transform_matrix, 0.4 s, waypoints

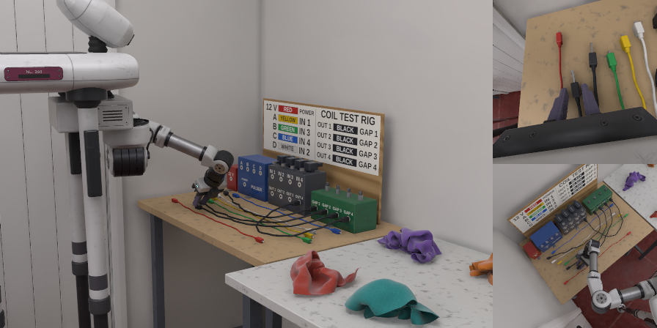R 580 358 29, -17 62 -76, 97 25 -1, 26. Base. Camera -157 -1826 617, 38 90 -19, 92 -39 0
matrix: -0.190 0.967 -0.169 0.580 0.739 0.255 0.624 0.358 0.647 -0.006 -0.763 0.029; gripper: 0.026
base: 0.000 0.000 0.000

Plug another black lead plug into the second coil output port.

matrix: -0.190 0.967 -0.167 0.580 0.740 0.253 0.623 0.360 0.645 -0.005 -0.764 0.018
